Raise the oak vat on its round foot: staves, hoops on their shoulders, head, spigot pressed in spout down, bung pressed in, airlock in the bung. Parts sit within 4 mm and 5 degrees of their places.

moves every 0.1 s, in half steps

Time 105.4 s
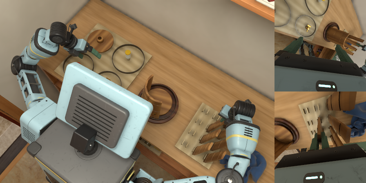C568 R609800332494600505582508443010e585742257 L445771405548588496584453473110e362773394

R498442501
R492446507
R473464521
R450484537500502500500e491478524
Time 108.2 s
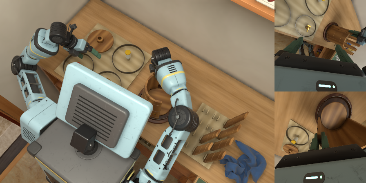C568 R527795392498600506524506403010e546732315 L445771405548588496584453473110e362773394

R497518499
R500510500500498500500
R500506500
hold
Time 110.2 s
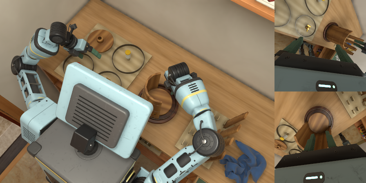C568 R543784368498600506540507409036e565723291 L445771405548588496584453473110e362773394

R568500395500474500500e561504392
R570502394500474500500e556514390
R570500394498474501500e549520387
R569502392498474501500e541530392
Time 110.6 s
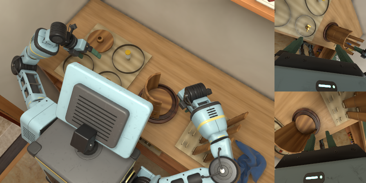C568 R559784342496600506559507419036e577725267 L445771405548588496584453473110e362774394

R568498395500474500500e532532388
R568498395500474500500e523538389
R570500394498476501500e516544393
R570502394498478501500e506548396 Le497500499
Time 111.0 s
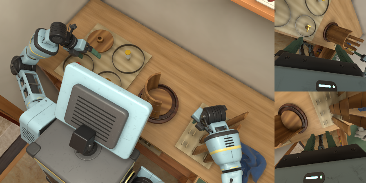C568 R574784319495600506573508432036e583734242 L445771405548588496584453473110e362773394

R569502396498480501500e500550402 Le506504506
R565504401499482498500e495552413
R548516425499486498500
R531530454499492498500
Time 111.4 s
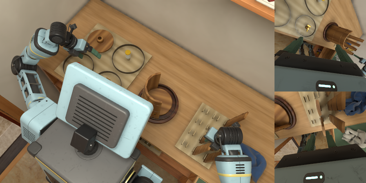C568 R586786301494600506580508441036e582745223 L445771405548588496584453472110e362773395

R513550478497496499500
R502558496
R498560501
R497554502
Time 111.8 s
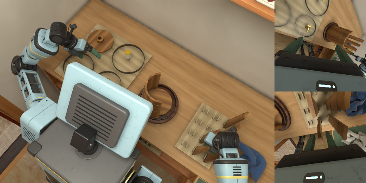C568 R587799299495600505581507442036e582750220 L445771405548588496584453473110e362774394

R498532501
hold
hold
hold
R500500500500500500464
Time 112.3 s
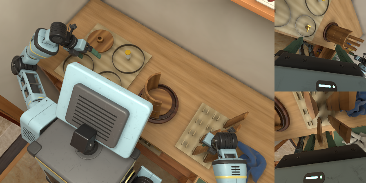C568 R587801300495600505581507442036e582751220 L445771405548588496584453473110e362773394

hold
hold
hold
R500500500
hold
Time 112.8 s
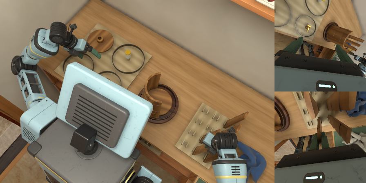C568 R587802300495600505581507442010e582751220 L445771405548588496584453473110e362774394

R500488500
R500468500
R500452500
R501444502
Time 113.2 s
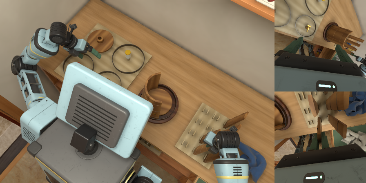C568 R587794300495600505581507442010e582750220 L445771405548588496584453473110e362774394

R495454512
R488470530
R475486556500506500500
R462496585500518500500
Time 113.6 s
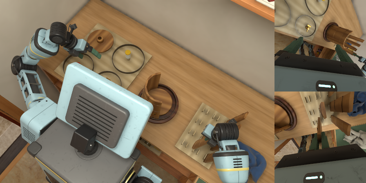C568 R583789308495600505579507439010e583744227 L445771405548588496584453473110e362774394

R452502603500532500500e505446595
R449502609500544500500e498446603
R449500609500552500500e489450604
R448502608500558500500
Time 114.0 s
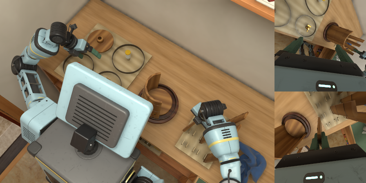C568 R572789332496600506554507416010e583734249 L445771405548588496584453473110e362774395

R447498610502560499500
R447504610500562500500
R447502610500562500500
R449500609500560500500
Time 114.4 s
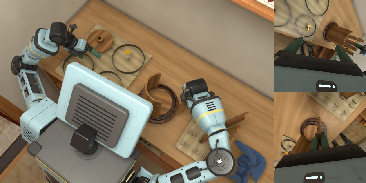C568 R561790353499600506517506402010e577727273 L445771405548588496584453473110e362773394

R449500609500556500500e440482607
R449500609502552499500e433490607
R447502606502546499500
R440502603500538500500
